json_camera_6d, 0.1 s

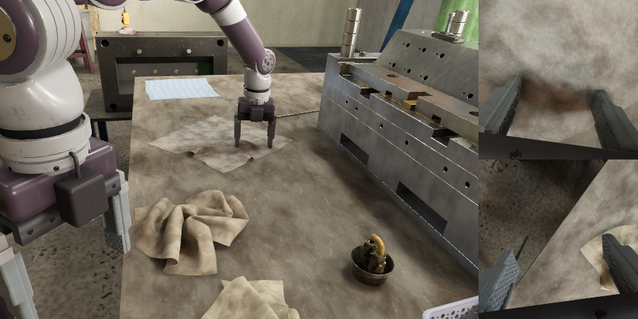R -158 105 348, -4 88 47, 52 -38 76, 94. L 40 -48 1001, -4 88 47, 100 3 3, 80. Camera 1198, 4 -88 -47
{"right": {"position": [-0.158, 0.105, 0.348], "rotation": [-0.850, -0.276, 0.448, 0.525, -0.379, 0.762], "gripper": 0.094}, "left": {"position": [0.040, -0.048, 1.001], "rotation": [-0.018, -0.470, 0.883, 0.999, 0.027, 0.034], "gripper": 0.080}}

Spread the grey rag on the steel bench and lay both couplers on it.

{"right": {"position": [-0.158, 0.105, 0.348], "rotation": [-0.850, -0.276, 0.448, 0.525, -0.379, 0.762], "gripper": 0.094}, "left": {"position": [0.067, -0.043, 1.000], "rotation": [0.002, -0.476, 0.879, 0.999, 0.035, 0.017], "gripper": 0.080}}
